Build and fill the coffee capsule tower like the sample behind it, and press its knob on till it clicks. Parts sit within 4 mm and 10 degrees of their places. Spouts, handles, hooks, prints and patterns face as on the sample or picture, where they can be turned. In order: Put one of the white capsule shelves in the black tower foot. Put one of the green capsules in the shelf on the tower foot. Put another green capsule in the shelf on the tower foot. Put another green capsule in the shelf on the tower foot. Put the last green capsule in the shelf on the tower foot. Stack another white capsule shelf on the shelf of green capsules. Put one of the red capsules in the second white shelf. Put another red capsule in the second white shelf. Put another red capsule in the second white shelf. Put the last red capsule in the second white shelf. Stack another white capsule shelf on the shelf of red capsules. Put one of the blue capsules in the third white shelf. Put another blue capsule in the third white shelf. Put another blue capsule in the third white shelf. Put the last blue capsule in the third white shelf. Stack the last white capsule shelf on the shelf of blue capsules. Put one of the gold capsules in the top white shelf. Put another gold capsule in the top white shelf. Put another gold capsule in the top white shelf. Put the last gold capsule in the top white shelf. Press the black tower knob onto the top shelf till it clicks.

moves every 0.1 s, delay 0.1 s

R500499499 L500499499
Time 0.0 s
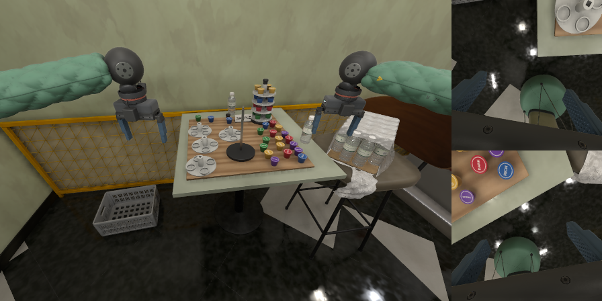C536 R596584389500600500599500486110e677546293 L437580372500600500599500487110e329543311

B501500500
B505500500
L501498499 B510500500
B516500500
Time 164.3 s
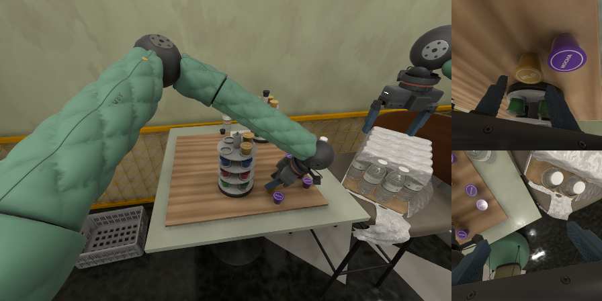C536 R620570364500600500599500486110e689544264 L543628371453583530446500416054e458521367

L499512499500501500500
L499507499
hold
L499500499
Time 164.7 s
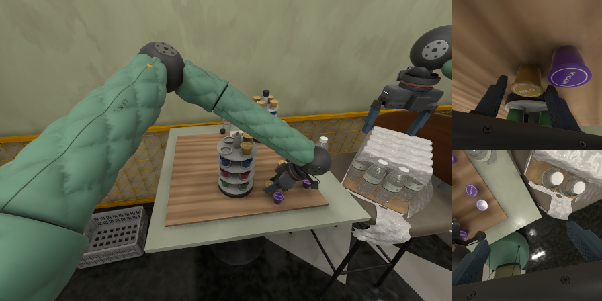C536 R620570364500600500599500486110e689544263 L542633371453583530446500416054e459524368

L499499499500500500484
hold
hold
hold
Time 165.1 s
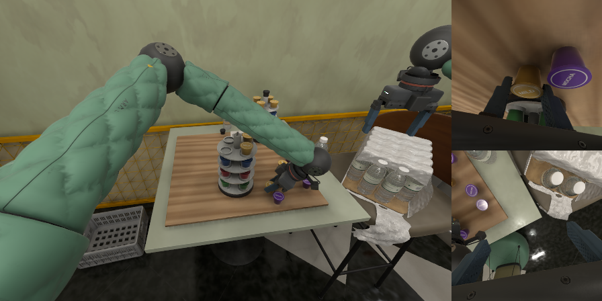C536 R620570364500600500599500486110e689544264 L542633371453583530446500416041e459525368

L499496499
L499487499500499500496e501496499
L499475499500498500500e500488497
L499459499500492500500e497483496
L499449498500487500500e496480495
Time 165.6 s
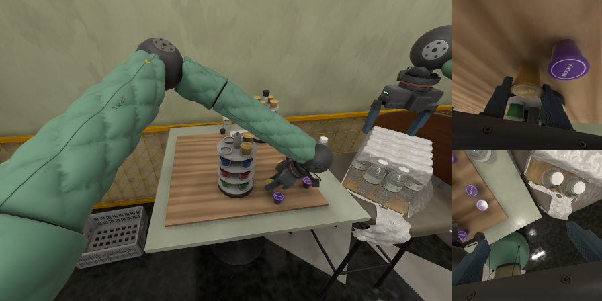C536 R620570364500600500599500486110e689544263 L542629371452583530447500415041e458521367

L499442499500483500500e496479494
L498441498500481500500e496479493
L496443499500480500500e495477492
L493442498500479500500e500461484
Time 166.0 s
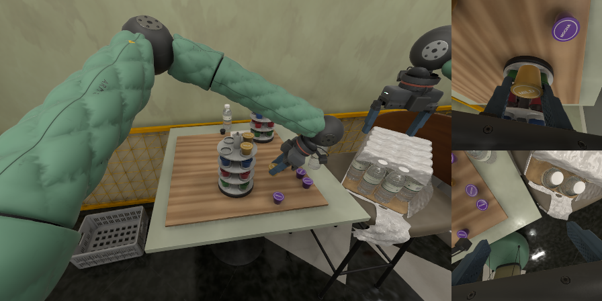C536 R620570364500600500599500486110e689544264 L542607371447583519466500406041e455511365

L487443498500479500500e495459483
L480445497500480500500e486469487
L470450499500480500500e478469485
L463457499500480500500e476465481
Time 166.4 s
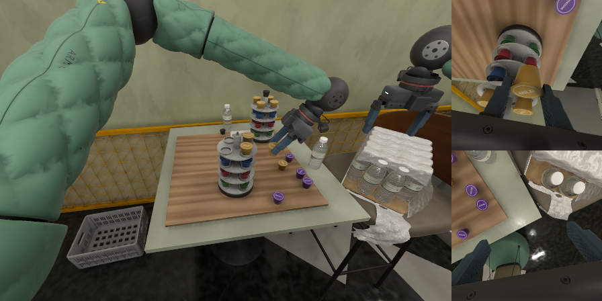C536 R620570364500600500599500486110e688544264 L538584370444583503495500400041e449494358

L456464499500480501500e469472484
L452473498500480500500e461486491
L449490499500481500500e458498496
L451504499500482500500e461505499
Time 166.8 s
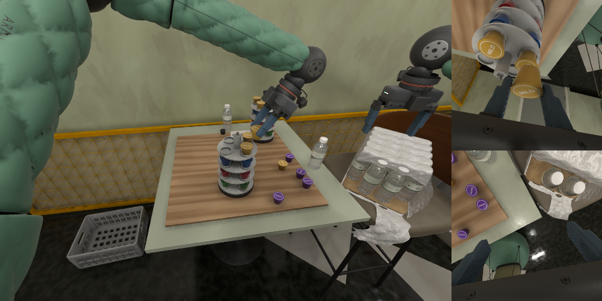C536 R620570365500600500599500486110e689544264 L521570370446583487523500403041e433482351

L455516499499483501500e466511503
L460520500500484500500e470514504
L472519500500488500500
L482515501500492500500e486521510
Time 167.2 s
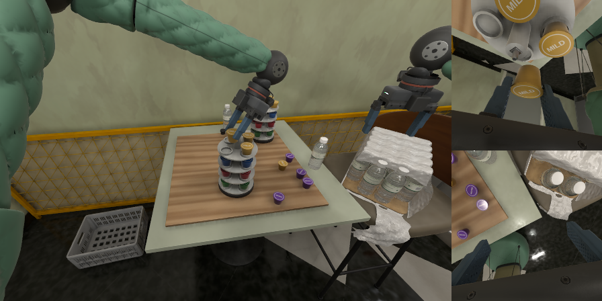C536 R620570365500600500599500486110e689544263 L503575370450583474546500411041e417483349

L494513502e497521512
L500512503500498500500
L503506502
L501501500
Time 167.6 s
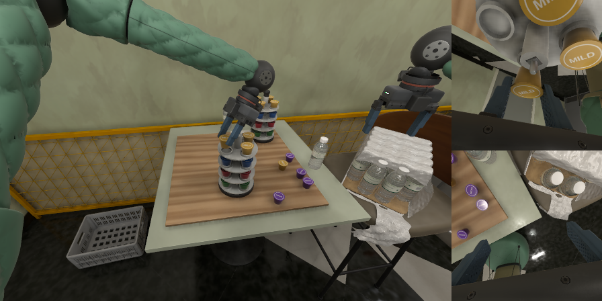C536 R620570364500600500599500486110e689544263 L500581371452583470553500415041e413488352

hold
hold
L499503499
L499507500500501500500
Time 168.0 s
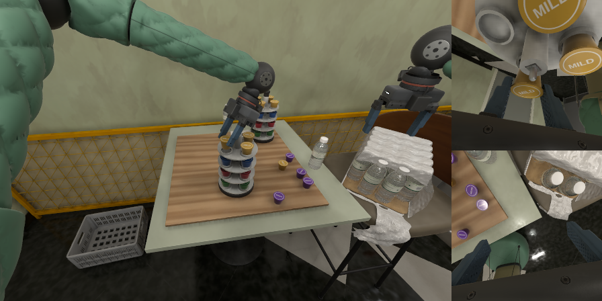C536 R620569364500600500599500486110e689544263 L500581372453583470553500415041e413489352

L499509500
L499508499
L498506499
L498503499500500500513
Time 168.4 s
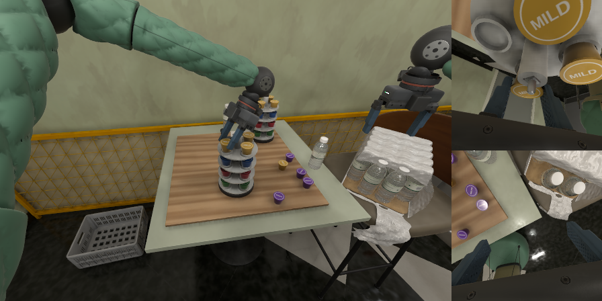C536 R620570364500600500599500486110e689544263 L500585372452583470553500415041e414491353

L498501499
hold
L499499499
L499497499
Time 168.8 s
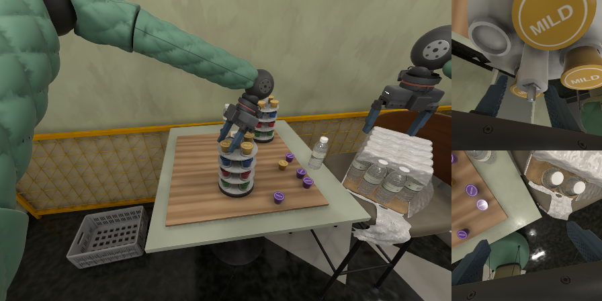C536 R620569364500600500599500486110e689544263 L500586372452583470553500415054e414492354

L499489498
L498481498e502493497
L498477498501501499500
L500479499501501498500
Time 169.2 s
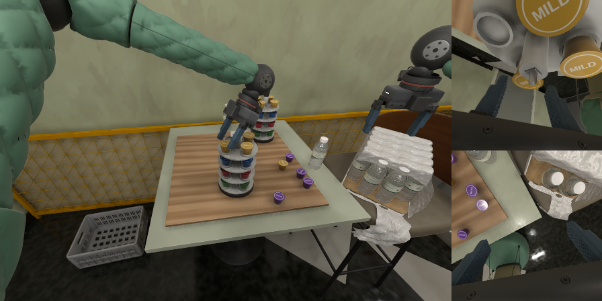C536 R620570364500600500599500486110e689544263 L499582371452583471552500415054e413490352

L509480503502502497500
L520481510503502496500
L534479517504504494500e527499505
L542481520504505492500e532501507
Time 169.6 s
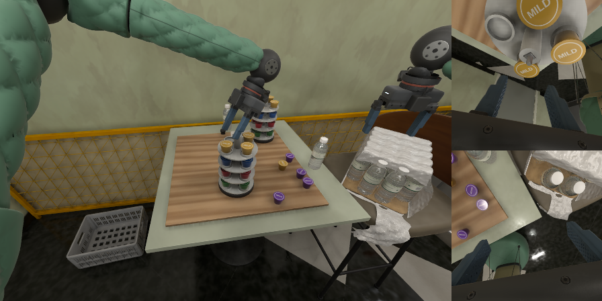C536 R620570365500600500599500486110e690544263 L505574374456586475550500413054e414487351

L545488521504505492500e534506510
L545498521504505491500e536512513
L542514521504505491500e534519515
L540526520505506491500e532525517
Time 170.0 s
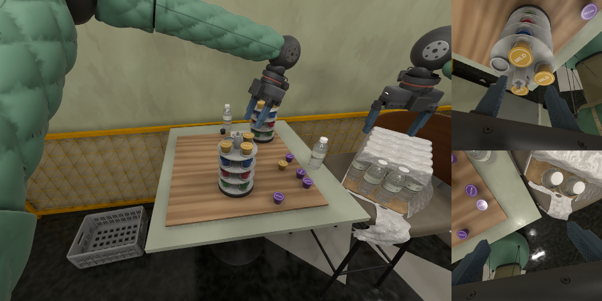C536 R620570364500600500599500486110e689544263 L524571383464592482544500410054e425487353

L537537518505506491500e529531519
L534542517504506490500e526533519
L530546515504506490500e522535518
L528548513504505490500e520537517
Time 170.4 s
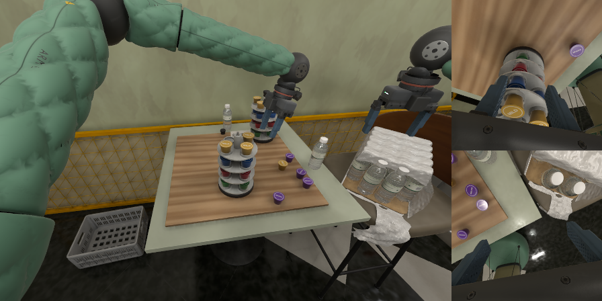C536 R620570364500600500599500486110e689544263 L539586391475596490536499407054e435496359

L527550512504505490500e519539516
L527549513504506490500e518539515
L527548513503506490500e519540514
L527546513503506490500e519540513
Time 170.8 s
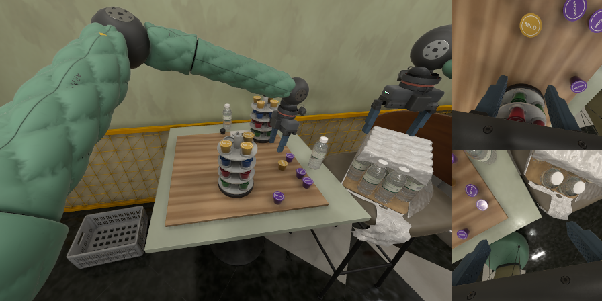C536 R620570364500600500599500486110e689544263 L551606397488599496528500404054e441509364

L525540513503504491500e519538511
L524534511502504492500e519535509
L518524508e518529506
L512516505501502497500
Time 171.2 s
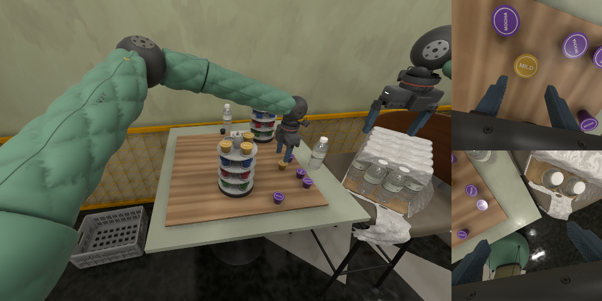C536 R620570364500600500599500486110e689544263 L562622402499600499522499402054e447521368

L506507502
hold
hold
hold
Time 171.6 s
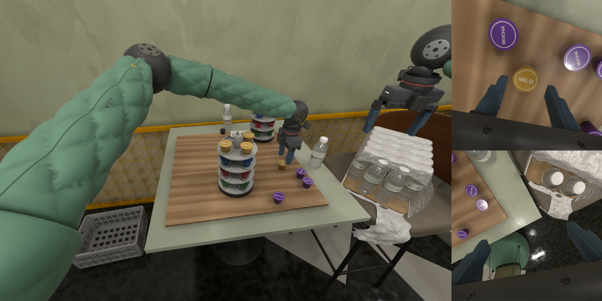C536 R620569364500600500599500486110e689544263 L564625403500600500521500402054e450525369

L498506500
L498513500
L498517499
L499516499
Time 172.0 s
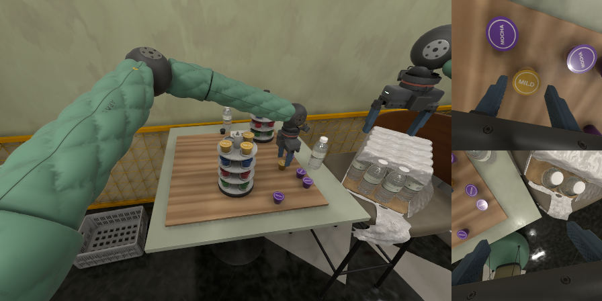C536 R620569364500600500599500486110e689544263 L564629403500600500521500402054e450527370

L499512499e510512502
L499507499
hold
hold
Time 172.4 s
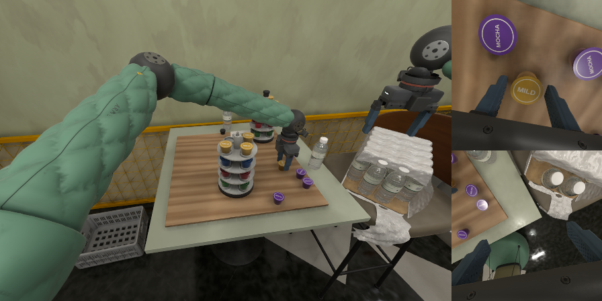C536 R620570364500600500599500486110e689544263 L564634403500600500521500402054e451530370

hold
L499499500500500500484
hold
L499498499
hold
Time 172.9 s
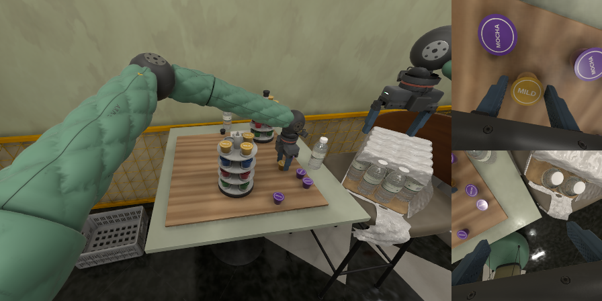C536 R620570364500600500599500486110e689544263 L564635403500600500521500402043e451530370

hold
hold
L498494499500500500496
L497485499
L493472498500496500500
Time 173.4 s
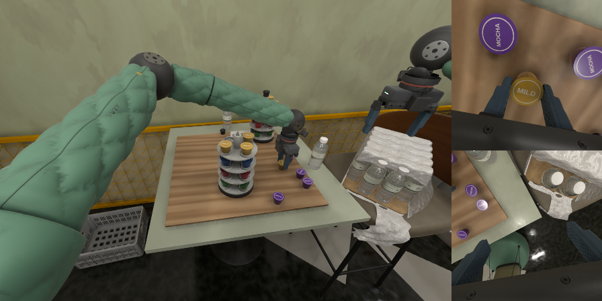C536 R620570364500600500599500486110e689544263 L564633403500600500521500402041e451530370

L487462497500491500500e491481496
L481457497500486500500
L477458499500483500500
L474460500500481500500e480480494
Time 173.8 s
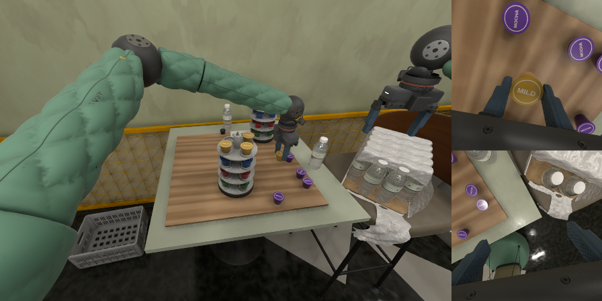C536 R620570364500600500599500486110e689544263 L558619403500600500535500406042e445521368

L471461502500481500500e480478493
L471462502500481500500e480480493
L470462502500481500500e479481492
L469463501500481500500e479481491
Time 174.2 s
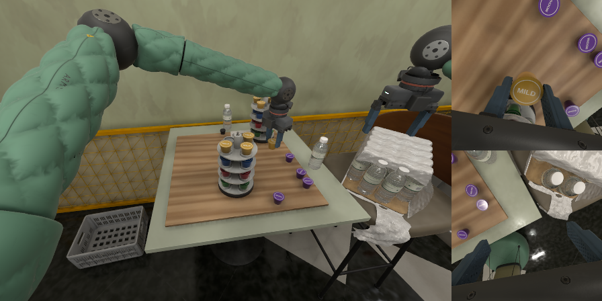C536 R620570364500600500599500486110e689544263 L547603403500600500559500419041e434510365

L469464500500481500500
L468466499500481500500
L465469497499482500500
L463472495499482500500e475485488
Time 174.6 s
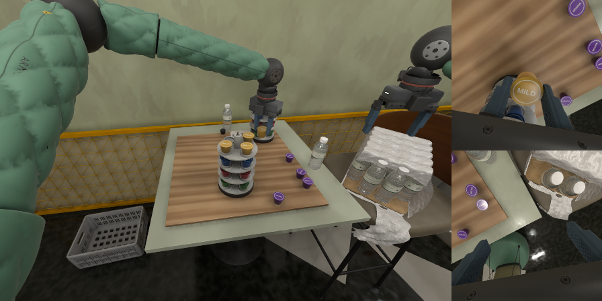C536 R620570364500600500599500486110e689544263 L535589404500600501578500438041e422500359

L461475492500481500500e474483486
L460481487500481501500e472485485
L459487482500482500500e470490486
L459492480500482500500e470492486
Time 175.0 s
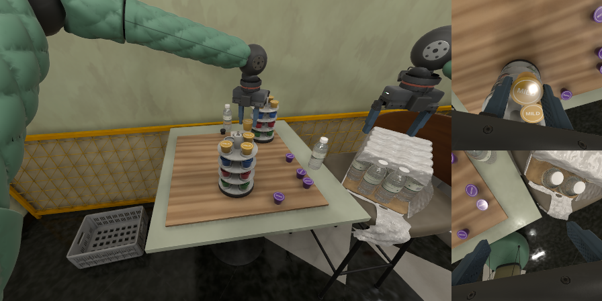C536 R620570364500600500599500486110e689544263 L519581400500600500592500460041e408492352

L462495480500483500500e471494486
L469498481499486500500e479497489
L479500484499490500500
L489502488500494501500
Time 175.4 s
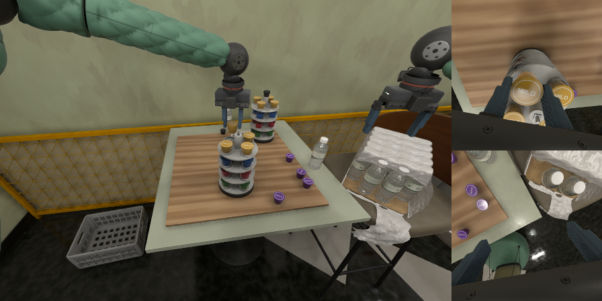C536 R620569364500600500599500486110e690544263 L506579392501600500598499482041e395487345

L497507491500497501500
L501508494
hold
L499500498
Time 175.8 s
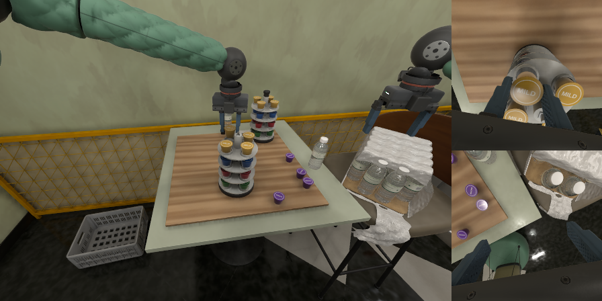C536 R621570365500600500599500486110e689544263 L505582390500600500599500486041e393487344

hold
hold
L499502499
L499507499500499500500
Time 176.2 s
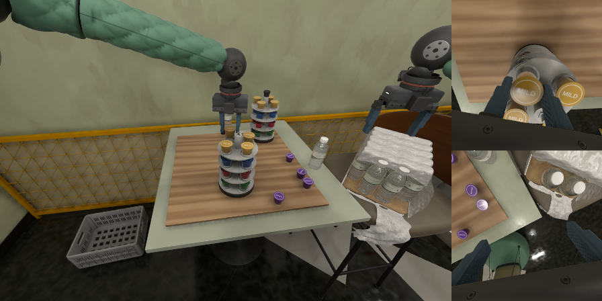C536 R620569364500600500599500486110e690544263 L505582389500600500599500486041e393487344

L498510499
L498509499
L499506499
L499503499500500499513
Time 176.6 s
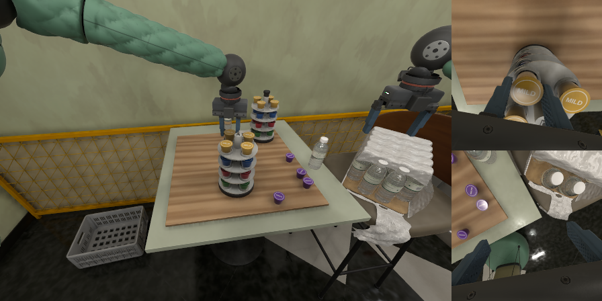C536 R620570364500600500599500486110e689544263 L504586389500600500599500487041e393489345

hold
hold
L499499499
L499497499
L499489500e506497501
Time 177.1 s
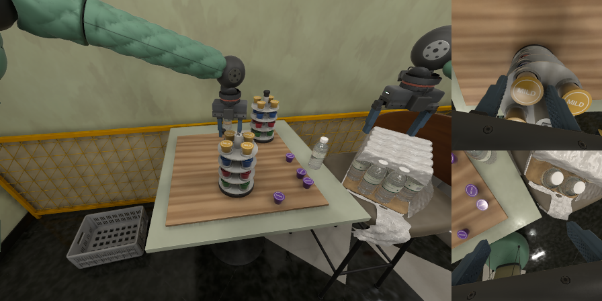C536 R620569364500600500599500486110e690544263 L504587389500600500599500487054e393489345

L498480501
L497479503
L496484506500498500500
L495494517500497500500
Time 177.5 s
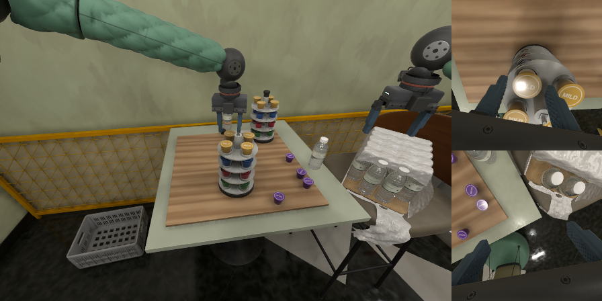C536 R620570364500600500599500486110e689544263 L504582390500600500599500487054e392487343

L495505528500496500492e512510512
L495516539500494500500e516516517
L496521547501492500500e520520520
L495525551501491500500e521525523
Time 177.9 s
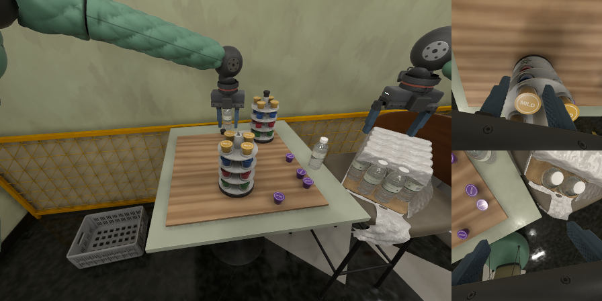C536 R620570365500600500599500486110e690544263 L503583401500600499600500492046e394489346

L494525551501491500500e523526523
L495525550500492500500e523530524
L495526550500492500500e518544527
L495526551501491500500e518546526
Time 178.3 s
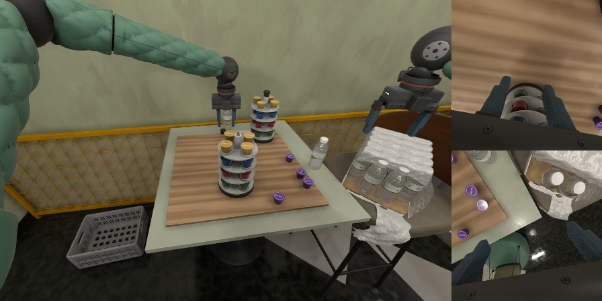C536 R620570364500600500599500486110e689544263 L501594421500600499600500505046e401498353

L495527550501491500500e524540523
L496525550501492500500e531534521
L496525550501492500500e533535520
L496525550501491500500e535538519
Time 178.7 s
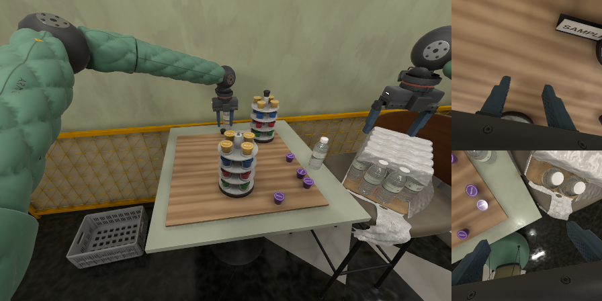C536 R620570364500600500599500486110e690544263 L499605442500600499599500517046e408513361

L495526550501491499500e538540519
L495527550501492499500e542543518
L495527548501492500500
L496527543501492500500
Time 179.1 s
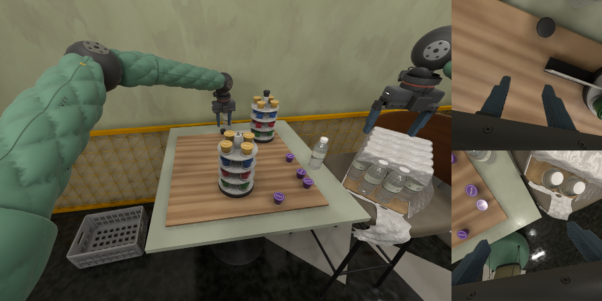C536 R620570364500600500599500486110e689544263 L498616463500600499596500528046e420526368

L496524536501494500500
L496519526501496500500
L497513516
L498505507
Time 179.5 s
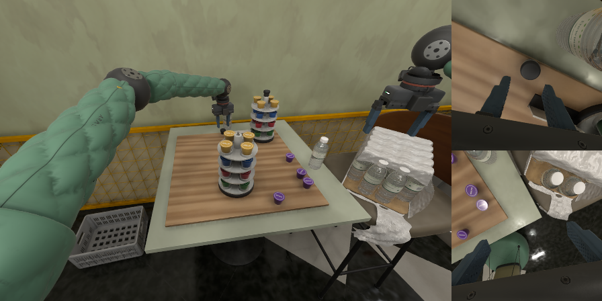C536 R620570364500600500599500486110e689544262 L496626479500600499593500537046e433540371

L499500502
hold
hold
L499506499
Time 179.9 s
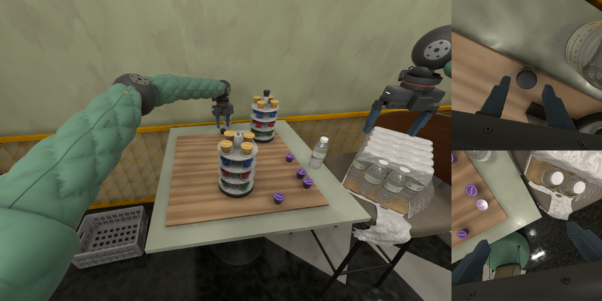C536 R620569364500600500599500486110e689544262 L496628481500600500593500537046e435543372

L499513499e518518501
L499517499
L499515499
L499512498
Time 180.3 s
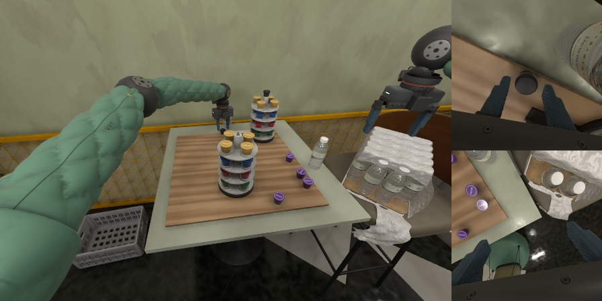C536 R620570364500600500599500486110e689544262 L496633481500600500593500537046e437545372

L499507498
hold
L499500498
L499499499500500500477
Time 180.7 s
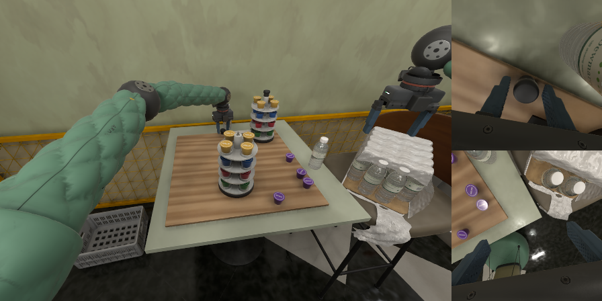C536 R620570364500600500599500486110e689544262 L496637481500600500593500537046e437548372

hold
hold
hold
L498496498
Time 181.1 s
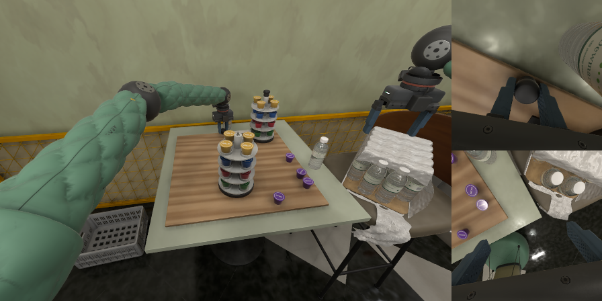C536 R620570364500600500599500486110e689544262 L496637481500600499593500537031e437548372

L499488496
L500478493501500500490
L501466485e495482498
L501458477e488473496
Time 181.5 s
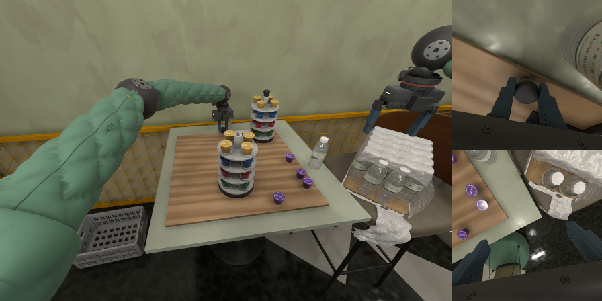C536 R620570364500600500599500486110e689544262 L497634480500600500593500537030e435545372

L503456468e484470495
L504458462e482469493
L505462458e483470492
L505464457e484472491
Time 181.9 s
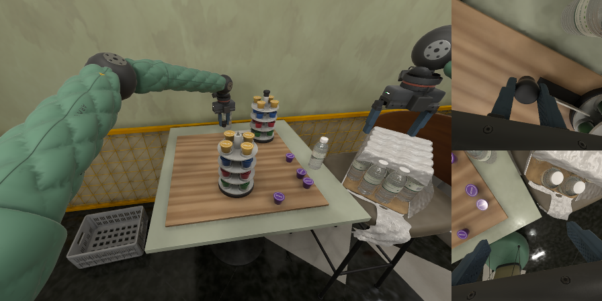C536 R620570364500600500599500486110e689544262 L498617468500600501593500537030e424528369

L505465456e485475491
L505466455e486476490
L505466454e487477490
L506466455e489479490
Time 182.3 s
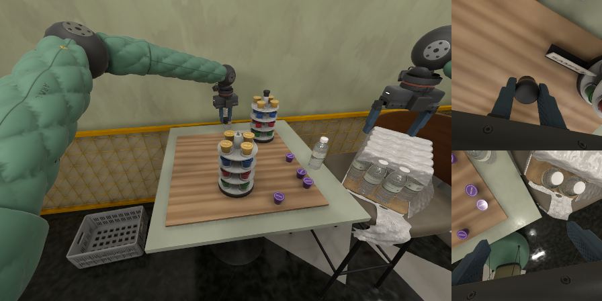C536 R620570364500600500599500486110e689544263 L501603451500600501593500537030e414513363

L505466456e491478489
L506467455e492479489
L506466454e492479488
L505467455e493481489
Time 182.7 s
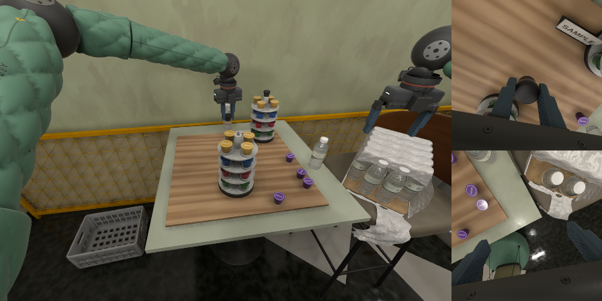C536 R620570364500600500599500486110e689544263 L503590433500600501593500537030e406501356

L505467454e494481488
L505468453e494482488
L506473452e495484488
L507476449e496484489
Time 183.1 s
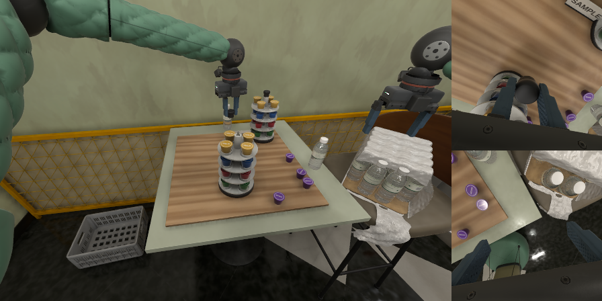C536 R620570364500600500599500486110e690544263 L506577415500600501593500537030e401491349

L506486448e497487491
L506492447e498489492
L505500452e501494495
L505503459e503496498
